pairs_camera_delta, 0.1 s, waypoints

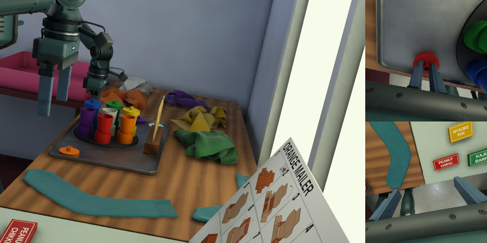R -243 -38 934, -18 95 27, -4 27 -96, 110. L -306 -36 1699, -18 94 28, -2 28 -96, 14. Base. Camera 1292, 18 -95 -27

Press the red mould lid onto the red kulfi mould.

R: position x=+1 y=+0 z=+0 | L: position x=+6 y=-30 z=-8 grip=-14 | base forward=+0 left=+0 turn_left=+0.0
